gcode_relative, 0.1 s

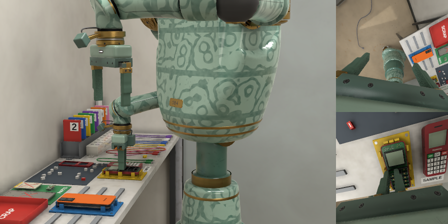R 120 -337 41, 1 -1 -100, -74 -67 0, 12. L 441 135 360, 0 0 -100, 0 -100 0, 110. Base. Camera 1001 1070 503, -60 -78 -16, -79 61 0

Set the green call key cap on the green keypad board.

T1 G91 G1 X0.0 Y0.0 Z0.0 A0.0 B0.0 C0.0 S9.0
